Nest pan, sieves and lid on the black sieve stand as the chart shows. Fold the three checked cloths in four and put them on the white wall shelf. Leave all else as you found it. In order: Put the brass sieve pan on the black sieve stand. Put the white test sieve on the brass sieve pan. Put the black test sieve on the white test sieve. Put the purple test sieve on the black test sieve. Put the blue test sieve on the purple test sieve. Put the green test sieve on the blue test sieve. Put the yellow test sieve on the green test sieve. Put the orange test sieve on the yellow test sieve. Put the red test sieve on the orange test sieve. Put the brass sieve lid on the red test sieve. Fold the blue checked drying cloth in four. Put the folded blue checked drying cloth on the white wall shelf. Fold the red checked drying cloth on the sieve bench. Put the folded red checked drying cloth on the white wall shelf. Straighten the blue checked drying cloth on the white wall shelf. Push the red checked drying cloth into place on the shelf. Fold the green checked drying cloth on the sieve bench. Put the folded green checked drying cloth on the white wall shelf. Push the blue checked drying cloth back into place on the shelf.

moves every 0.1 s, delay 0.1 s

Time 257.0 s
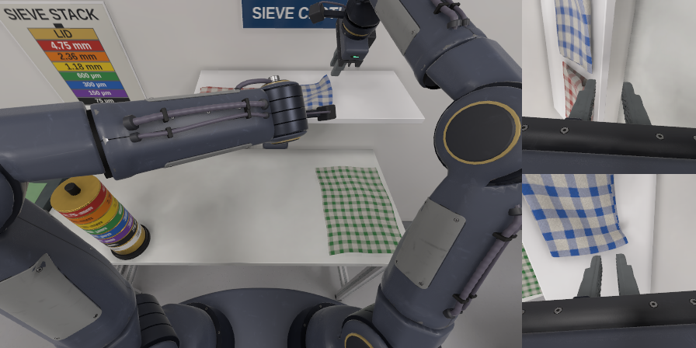C553 R547580392497590543501457590017e561544292 L506593357500568573500573432032e441536273 E500552

R523501473 L496506492493500500500
R524500472498500499503 L496506493493500500500
R524500472 L496506493493500500500
R523500474498500499504 L495507494494500500505
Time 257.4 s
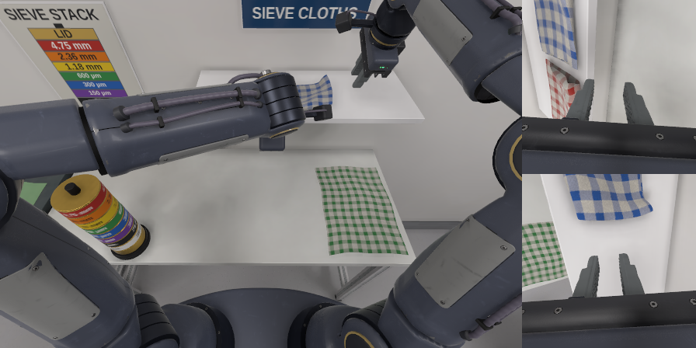C553 R558581380498591541501459591024e568540280 L504596354500576565500565424036e440536273 E500552

R524500473 L495509495494500500500
R523500473498500499504 L495510495493500500500
R523500472 L495510495493500500500
R523502472498500499505 L495510494493500500504
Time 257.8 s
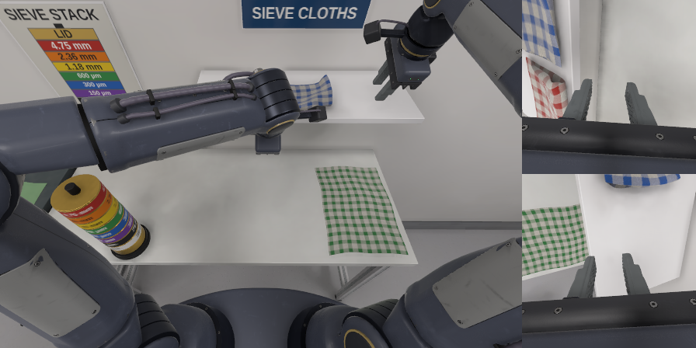C553 R569581369499592539500461592032e573538270 L502600352500582557500557418041e439536274 E500552

R521507473497500500500 L495510494493500500500
R519513473496500500505 L495510495493500500500
R516518474495500500500 L495509495494500500500
R514521475495500500506 L495509494494500500505
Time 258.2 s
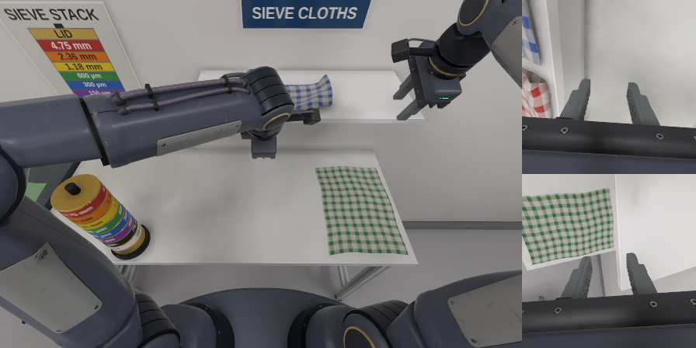C553 R578586358500594535500465594042e577538260 L500605350500588548500548412045e439537276 E500552

R514522475495500499500 L495509494493500500500
R513521476495500499500 L496509495493500500500
R510517481495500500500 L496507496495500500500
R507511487 L497504497497500500500
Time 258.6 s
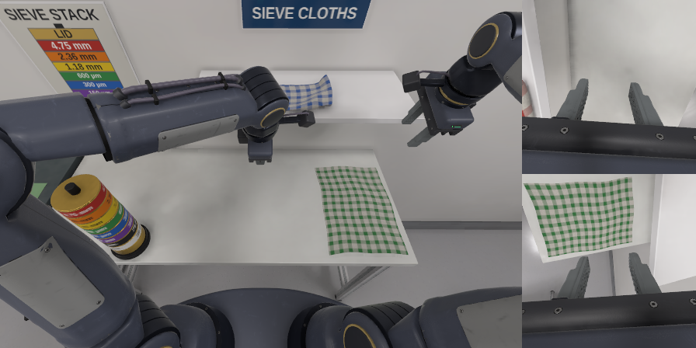C553 R584595348500596528500472596048e578538253 L499609348500592540500540408050e439537278 E500552

R503506492498500500500 L498502497
R500501497499500500503
hold
hold
